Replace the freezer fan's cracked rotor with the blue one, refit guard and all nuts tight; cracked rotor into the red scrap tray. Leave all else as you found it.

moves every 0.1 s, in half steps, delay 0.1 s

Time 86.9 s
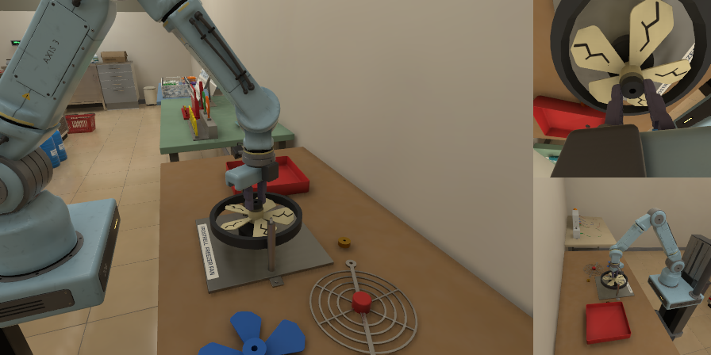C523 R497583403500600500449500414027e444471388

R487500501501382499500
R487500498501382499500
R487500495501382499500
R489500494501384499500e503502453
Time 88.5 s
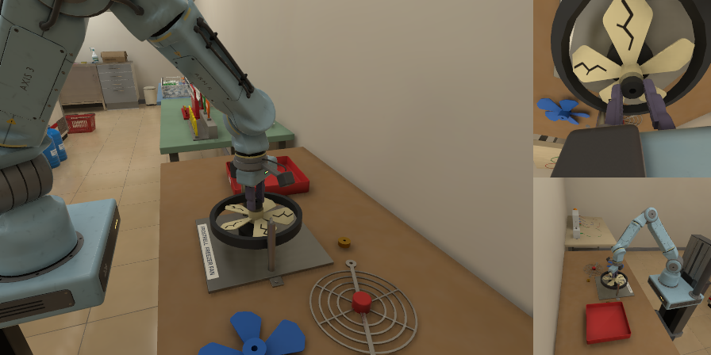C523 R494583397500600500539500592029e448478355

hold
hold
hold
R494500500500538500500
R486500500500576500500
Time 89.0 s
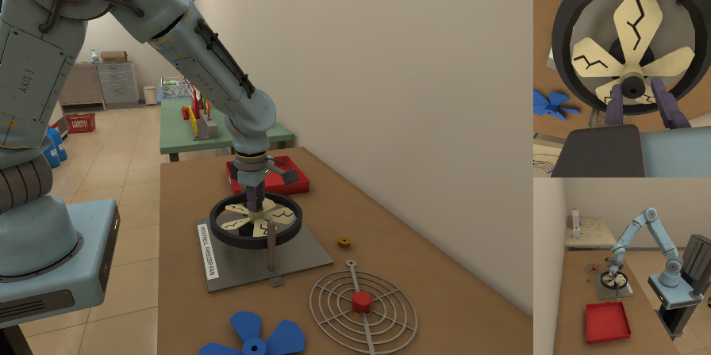C523 R494583397500600500540500592037e448477356

R486500505501594499500
R488500511501602499500
R491500514501608501500e492486535
R494498517501608501500e493488537
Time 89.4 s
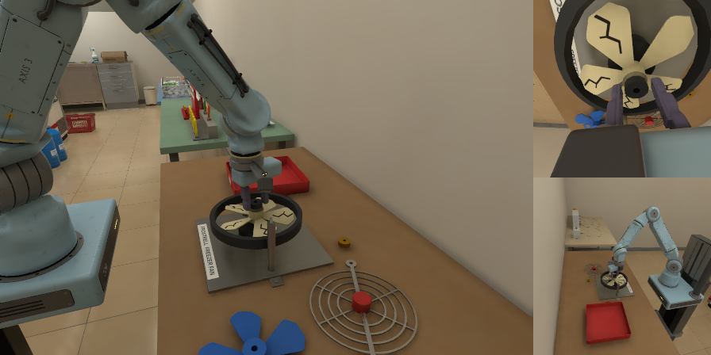C523 R491583398500600500591500542037e445473364

R499500517500610500500e496488542
R502500517499610501500
R505500517499612501500
R509500516500616500500
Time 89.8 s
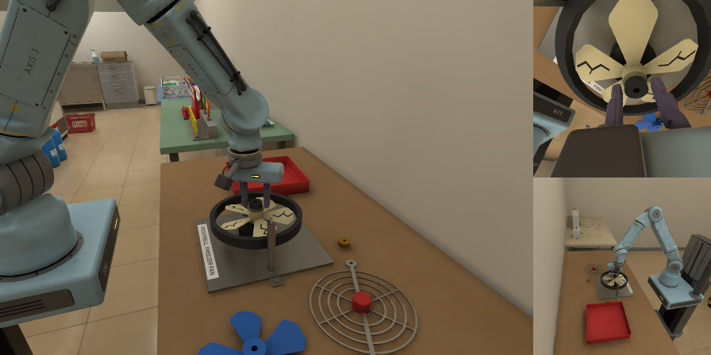C523 R491583402500600500592500461037e444471373

R514500515500616500500
R515500510500618500500
R517500506500616500500
R518500502500616500500
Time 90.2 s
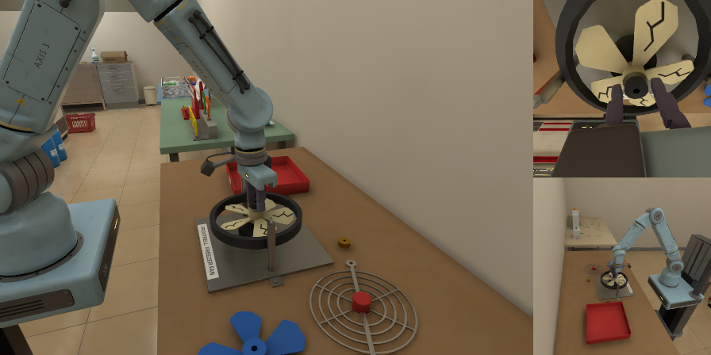C523 R493583404500600500538500407037e444471381

R518500499501616501500
R517500495501618501500
R515500489499616501500e500504527
R513500488499616501500
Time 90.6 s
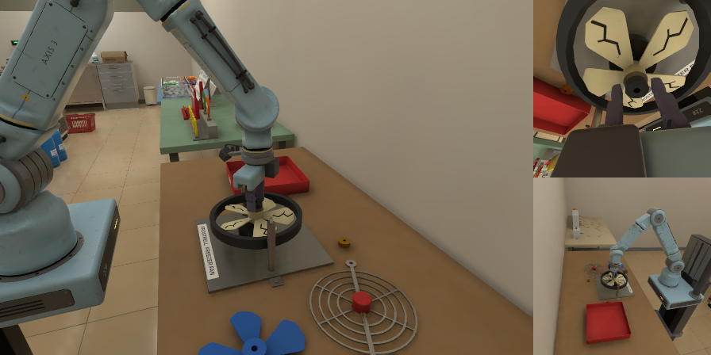C523 R498583404500600500442500418037e444471390

R510500485500618500500
R506500483500618500500
R502500482500618500500
R499502482500618500500
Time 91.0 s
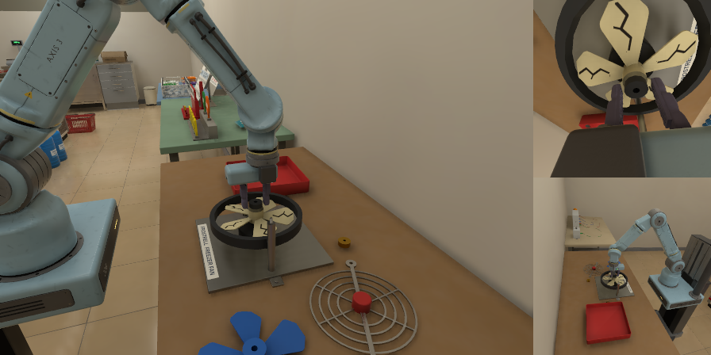C523 R499583401500600500402500482037e444472396

R495502483501618501500
R491500484501618501500
R488500490500610500500
R486500497500596500500
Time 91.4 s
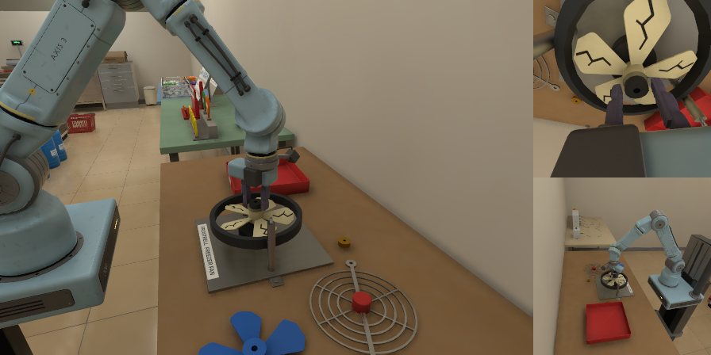C523 R498583396500600500432500573037e441473405

R489500500500568500481
R493500501500530500500
R497500503500504500500
R501500501500492500500
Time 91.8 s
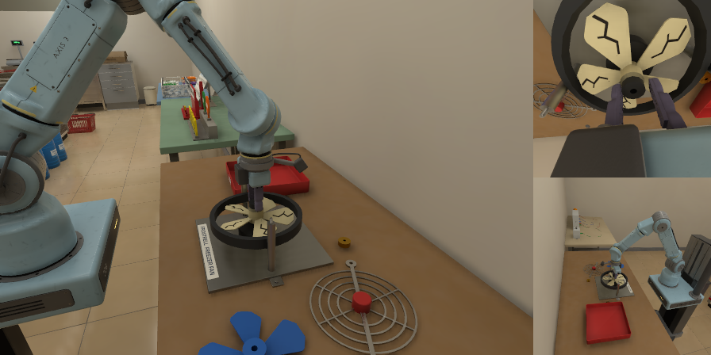C523 R496583397500600500467500594029e440473409

R503500503500474500500e503496483
R506500503500446500500
R508500506500418500500
R508500509500398500500
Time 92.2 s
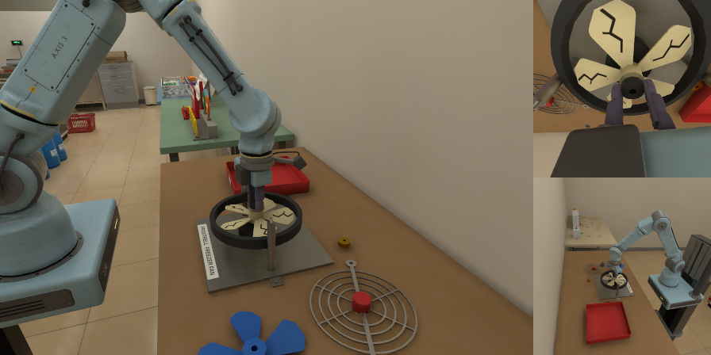C523 R497583397500600500448500585027e441473406

R508500512500388500500
R505500514500382497500
R502500514500382497500
R500500514499382499500
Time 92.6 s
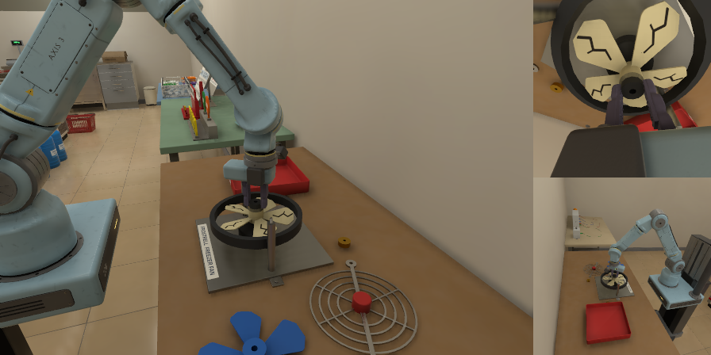C523 R498583400500600500400500508027e443472397

R495500513501384499500
R492500512501382499500
R491500511500384497500e501496460
R488500508501384499500
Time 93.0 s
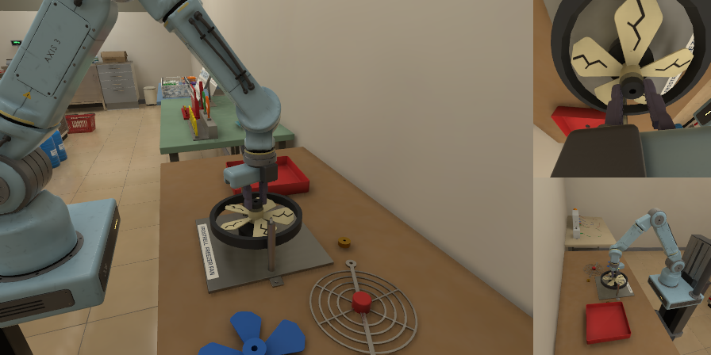C523 R498583402499600500424499435027e444471392

R488498505501384499500
R486498502501382499500
R486498500501382499500
R486498497501384499500
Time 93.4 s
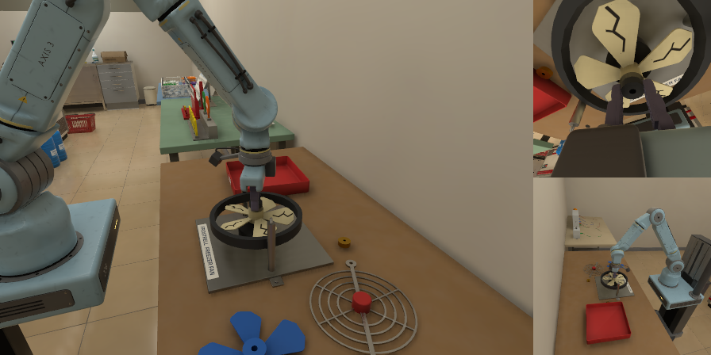C523 R495583403500600499514500401027e444471382

R489498494501382499500
R489498491501380499500
R492498488501382499500
R495498488500388500500
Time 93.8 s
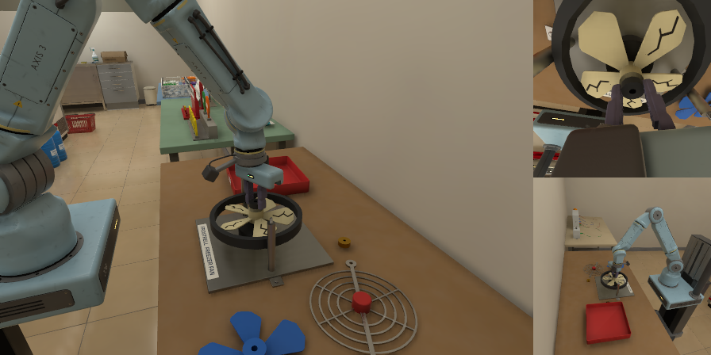C523 R492583402500600500586500449027e445471373

R499498487500388500500e507512449
R500498486501390499500
R502498487501392499500
R506498489500394500500
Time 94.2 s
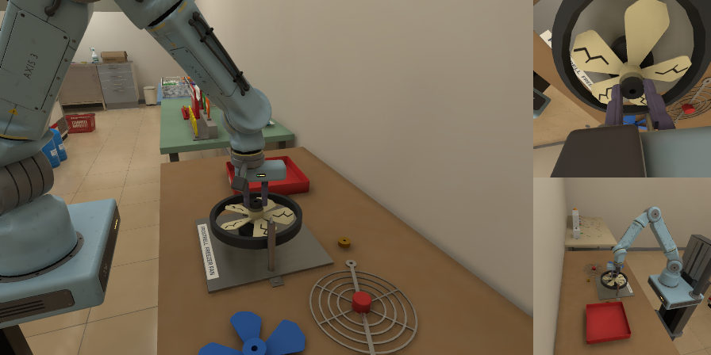C523 R492583399500600500595500530027e446474363

R507498490500396500500
R509498492500404500500
R507498493500416500510
R504498496500452500500
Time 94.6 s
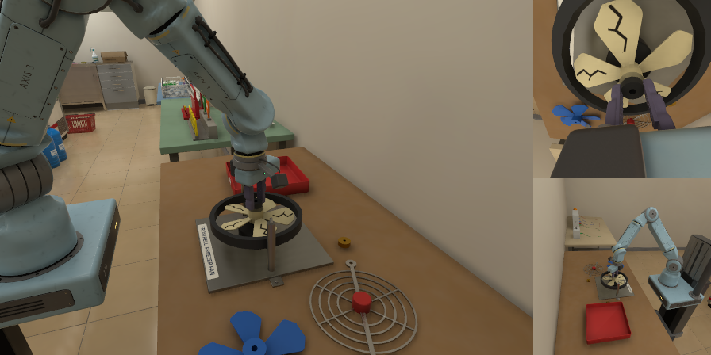C523 R493583397500600500549500587027e448478356

hold
hold
hold
hold
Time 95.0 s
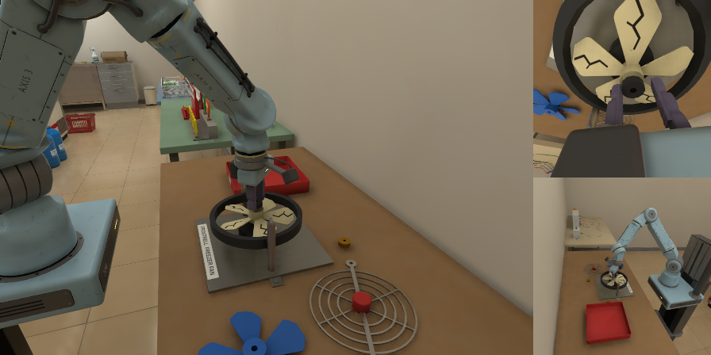C523 R494582397500600500536500593037e448478355

R494500500500536500500
R487500498500572500500
R486500505500590500500
R488500511500600500500
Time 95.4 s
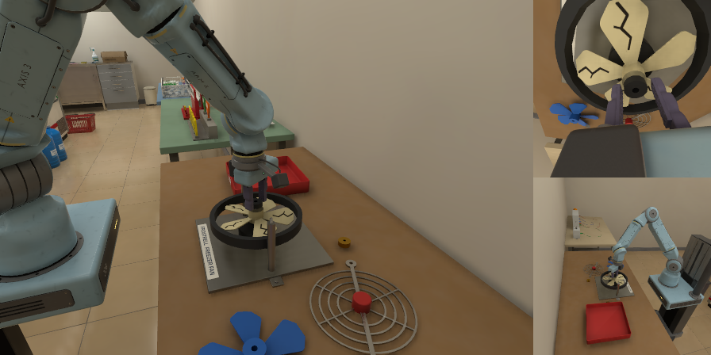C523 R492582396500600500566500575037e447476357

R491500514500604500500e493486534
R494500514500606500500e493488534
R498502515500608500500
R502500520500612500500
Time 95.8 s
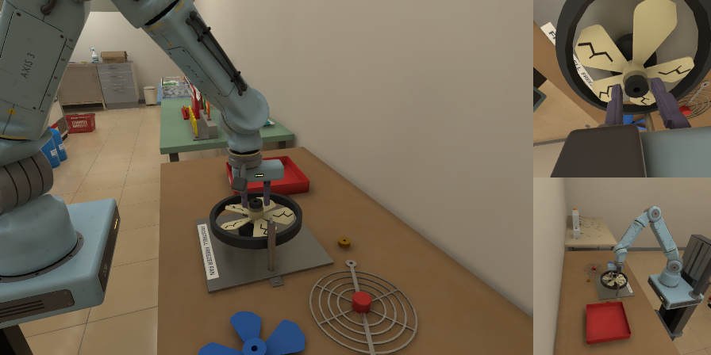C523 R490583400500600500600500496037e445472368

R505498517500614500500
R509500516500616500500
R512500513500616500500
R515500510500616500500
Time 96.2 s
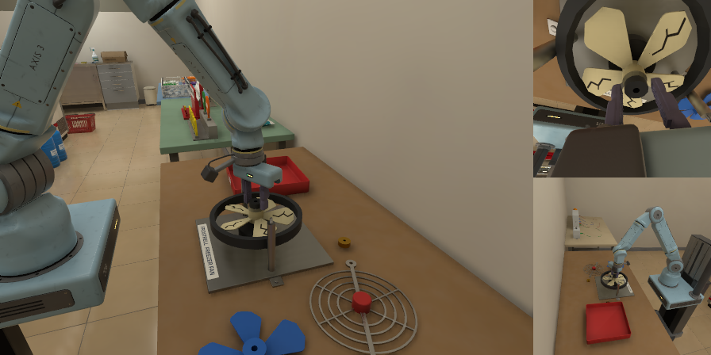C523 R492583403500600500568500427037e444471375

R515500508500616500500
R518500505501618501500
R518500499501616501500
R519500494500618500500
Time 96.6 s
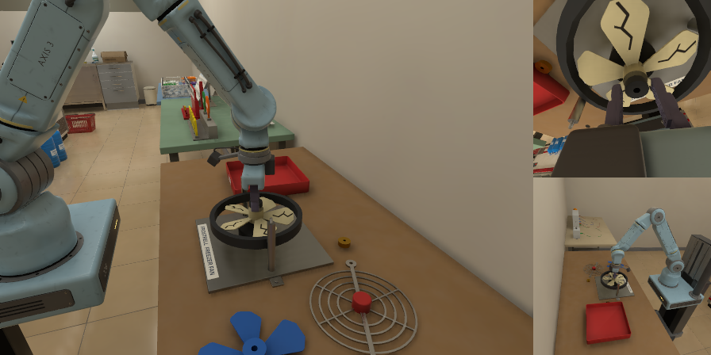C523 R496582404500600501476501403037e444471386

R514500492499618501500e502504528
R515500489500616503500e502504526
R512502483501616501500e500504530
R506502483500616500500e496502531
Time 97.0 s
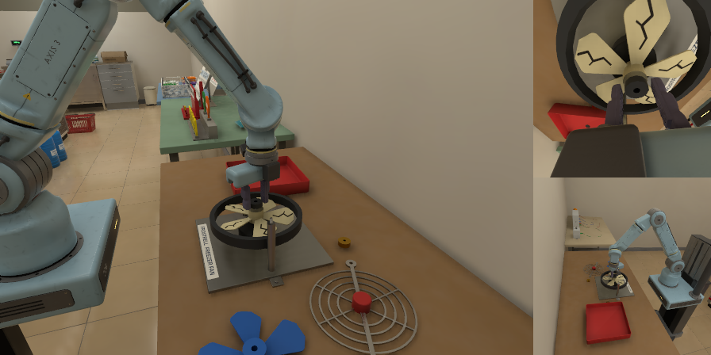C523 R499583402500600500409500458037e444472393

R502500482500618500500e493502531
R499500482500618500500e493502531
R495500483500616500500
R491500484500618500500
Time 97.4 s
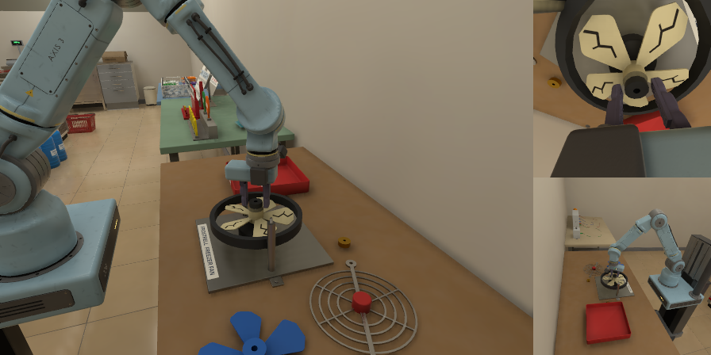C523 R499582398500600500406500534037e443472398

R489500488501610501500
R487500495501596501500
R489500500500570500481
R491500503500534500500
